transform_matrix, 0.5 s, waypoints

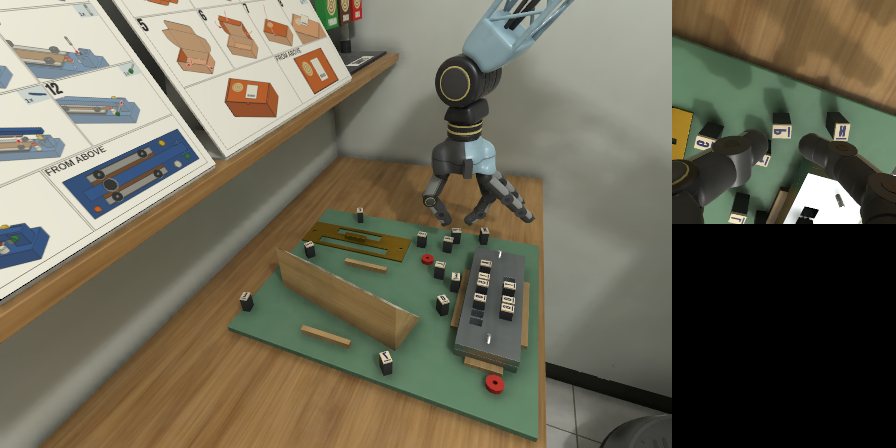R 743 -81 82, -5 -1 -100, -96 -28 5, 24, tips 0 -25 176, 30 124 157, 0 22 178, -30 125 157. Camera 696 589 511, 37 -74 -56, -91 -40 -8
matrix: 0.276 -0.960 -0.049 0.743 -0.961 -0.276 -0.013 -0.081 -0.001 0.051 -0.999 0.082; gripper: 0.024; thumb: 0.000 -0.025 0.176; index: 0.030 0.124 0.157; middle: 0.000 0.022 0.178; ring: -0.030 0.125 0.157

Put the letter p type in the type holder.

matrix: 0.289 -0.956 -0.049 0.744 -0.957 -0.289 -0.014 -0.080 -0.001 0.051 -0.999 0.052; gripper: 0.025; ring: -0.030 0.124 0.158
